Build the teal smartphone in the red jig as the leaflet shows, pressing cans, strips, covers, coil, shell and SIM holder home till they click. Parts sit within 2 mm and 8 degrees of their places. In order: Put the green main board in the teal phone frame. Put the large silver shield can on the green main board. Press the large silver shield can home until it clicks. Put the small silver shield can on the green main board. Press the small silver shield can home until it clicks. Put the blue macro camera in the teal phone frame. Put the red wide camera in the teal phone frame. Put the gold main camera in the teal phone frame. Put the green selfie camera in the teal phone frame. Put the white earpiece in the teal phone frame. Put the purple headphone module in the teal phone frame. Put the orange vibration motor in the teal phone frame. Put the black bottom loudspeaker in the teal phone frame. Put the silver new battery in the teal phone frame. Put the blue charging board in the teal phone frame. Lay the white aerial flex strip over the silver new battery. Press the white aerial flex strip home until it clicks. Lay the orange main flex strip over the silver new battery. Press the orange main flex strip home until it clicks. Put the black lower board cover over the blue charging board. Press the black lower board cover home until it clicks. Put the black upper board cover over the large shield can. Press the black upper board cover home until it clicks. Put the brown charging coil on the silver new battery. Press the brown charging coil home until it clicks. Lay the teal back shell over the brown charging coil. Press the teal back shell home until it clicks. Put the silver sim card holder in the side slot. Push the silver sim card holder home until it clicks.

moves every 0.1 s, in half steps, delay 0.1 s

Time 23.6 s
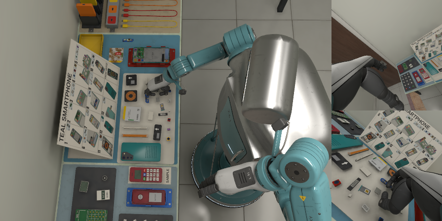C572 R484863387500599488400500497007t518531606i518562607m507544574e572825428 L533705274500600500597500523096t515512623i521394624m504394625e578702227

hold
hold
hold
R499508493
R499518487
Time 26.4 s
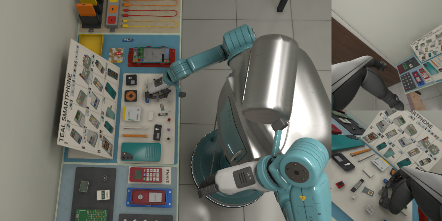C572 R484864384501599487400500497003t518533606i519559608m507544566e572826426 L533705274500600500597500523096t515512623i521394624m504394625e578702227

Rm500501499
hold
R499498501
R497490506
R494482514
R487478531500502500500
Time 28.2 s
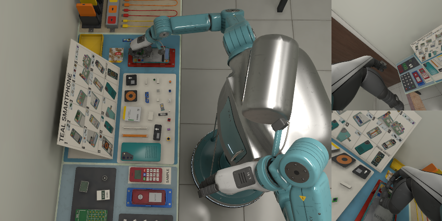C572 R465859434499599488400500509004t518533606i519559608m507545565e561813446 L533705274500600500597500523096t515512623i521394624m504394625e578702227

R489518529
R494516517
R498512507
hold
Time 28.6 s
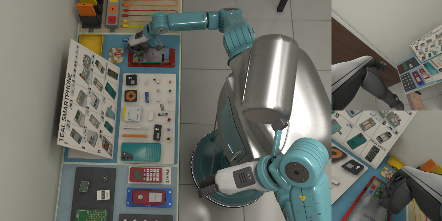C572 R463862438499599488401500510004t518533606i519559608m507545565e560813446 L533705274500600500597500523096t515512623i521394624m504394625e578702227

hold
hold
R501506499501502501500
R503510500
R503508500
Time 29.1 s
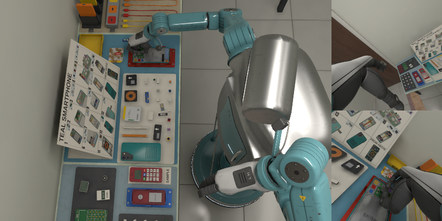C572 R463863438498599488401500511004t518533606i519559608m507545565e560814445 L533705274500600500597500523096t515512623i521394624m504394625e578702227

hold
hold
hold
Rt500502499i500498499
Rt500499500i500499500
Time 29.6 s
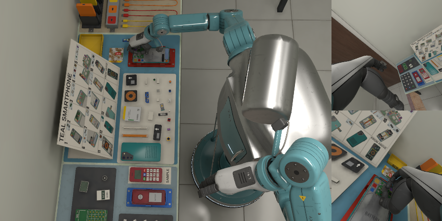C572 R463863438498599488401500511004t518533606i519559608m507545565e560814445 L533705274500600500597500523096t515512623i521394624m504394625e578702227

Ri500501500
Rt500498500i500502500
Ri500504500m500500501
Rm500499505
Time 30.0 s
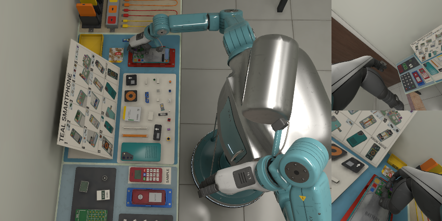C572 R463863438498599488401500511006t518532606i518560608m507545565e560814445 L533705274500600500597500523096t515512623i521394624m504394625e578702227

Rm500500506
R500496500500498500500m500500506
R500490503500494500500m500500504
R501486507499492499500m500499503
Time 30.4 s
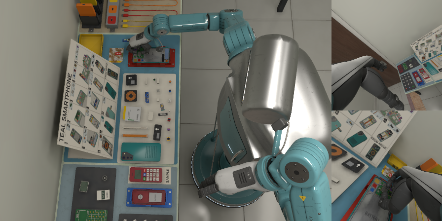C572 R463863438498599488400500510007t518531606i518563608m507544572e560813446 L533705274500600500597500523096t515512623i521394624m504394625e578702227

R502486509499492499500
R503492506500494500500
R501496504500496500500
hold
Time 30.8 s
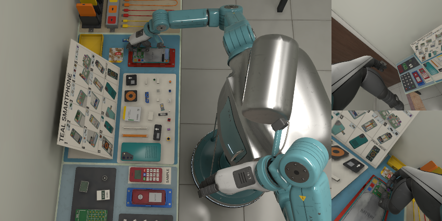C572 R464860440499599488400500505007t518531606i518563608m507543574e560811448 L533705274500600500597500523096t515512623i521394624m504394625e578702227

hold
hold
Rt500505500i500495500
hold
R500500497i500495500
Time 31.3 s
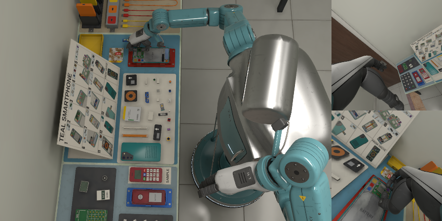C572 R464860440500599488400500504003t518533606i518560608m507543574e560810448 L533705274500600500597500523096t515512623i521394624m504394625e578702227

Ri501495500
Rt500501500i501495500
Rt500501500i501495499
Rt500502500i500496499
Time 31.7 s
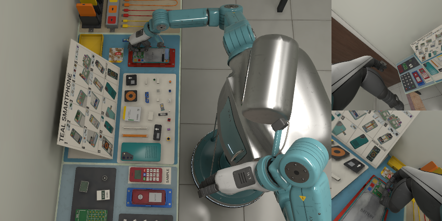C572 R464860440500599488400500504000t518536606i519554608m507543574e560811448 L533705274500600500597500523096t515512623i521394624m504394625e578702227

Rt500503500
R500502500t500504500
R499502499t500504500
R499504496t500500499
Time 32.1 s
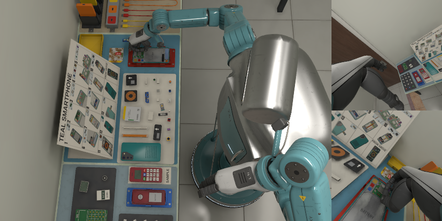C572 R464861439500599488400500504000t518539607i519552608m507543574e560811448 L533705274500600500597500523096t515512623i521394624m504394625e578702227

R499504496t500502499i501497499m500500499
R499504496m500500497
R500506494t500502499
R499506496i500498499m500500497
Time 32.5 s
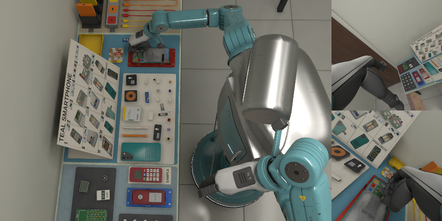C572 R464861439500599488400500504000t518539607i520551608m507543572e560811448 L533705274500600500597500523096t515512623i521394624m504394625e578702227

R499504496t500502499m500500497
R499504499
hold
R500502500
